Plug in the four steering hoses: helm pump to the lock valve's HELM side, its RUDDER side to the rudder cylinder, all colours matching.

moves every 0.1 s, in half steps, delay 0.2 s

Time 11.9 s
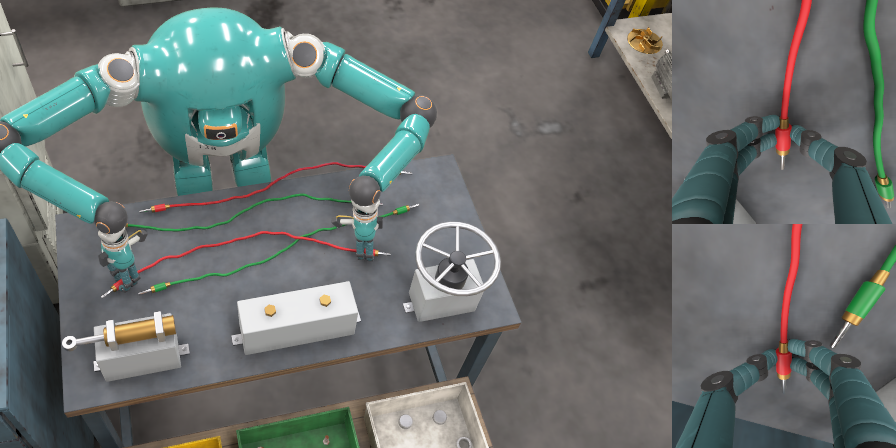C556 R392915483496599488576495435010t500486645i512511646m488513646e331837523 L543915511511599493512506599010t500514645i512488646m488486646e573861580

R500504500 L500504500
R500494500 L500490500
R500478500 L500470500
R502454499500498500500e502476504 L497442497500504500500
R501440497500496500500e501468506 L489426494500508500500
R501440491501488502500 L474432489502518499500
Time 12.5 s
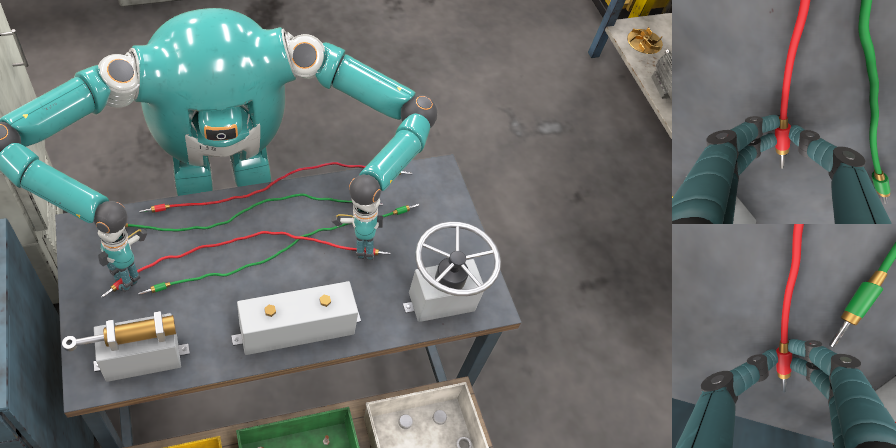C556 R392914483496599489576496435009t500486644i512511646m488513646e331836523 L543913511511599494512505599009t500513645i512488646m488486646e573860580

R502446484501478502500 L460442482502530499500
R504460479503472501500 L451454477502536499500
R503472477503470501500 L449460476502536499500e478472459
R504480479501468502500 L442470477502536499500e476466460
R503484481501468502500 L438478477502536499500e473478457
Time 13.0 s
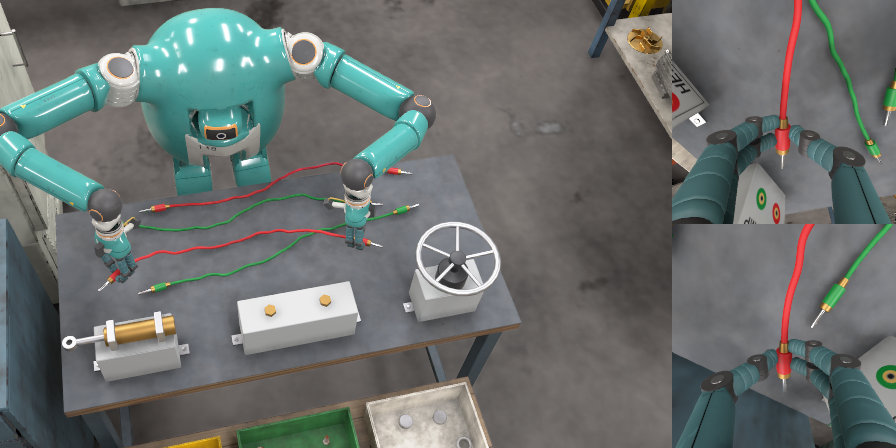C556 R393899480496599489584497447009t500486644i512511646m488513646e332830524 L535896507510599492532504595009t500513645i512488646m488486646e570854572

R503490481501470502500 L431490477502536499500e468490455
R502492484501470502500 L426498475502536499500e465484454
R502492484499470503500 L421500473500536500500e460486452
R501498487501470502500 L420508476502536499500e455500452
R503498486501468502500 L420508476502536499500
